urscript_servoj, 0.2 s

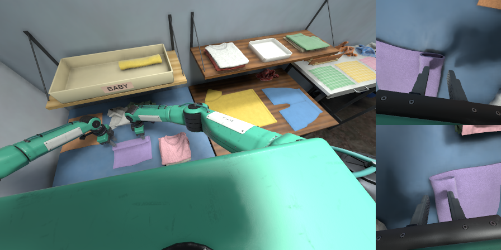R joints 57 -19 -95 38 75 -70 -36, 528 217 48, -14 7 -99, -99 -10 14, 34. L joints 51 56 -86 84 80 -63 -57, 514 401 46, -13 -10 -99, 99 9 -14, 34. Torso joints 792. Base. Camera 122 -8 806, 49 -9 -87, -18 -98 0
servoj([1.0027, -0.3356, -1.6666, 0.6636, 1.3120, -1.2258, -0.6200]) # right
rq_move(176) # right
servoj([0.8987, 0.9845, -1.5025, 1.4647, 1.3923, -1.1078, -0.9959]) # left
rq_move(176) # left
set_torso([0.792])
set_base([0.000, 0.000, 0.0000])

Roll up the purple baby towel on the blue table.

servoj([1.0045, -0.3124, -1.6620, 0.6869, 1.3095, -1.2268, -0.6034]) # right
servoj([0.9063, 0.9627, -1.5013, 1.4524, 1.3907, -1.1202, -1.0043]) # left
set_base([0.000, 0.000, 0.0129])
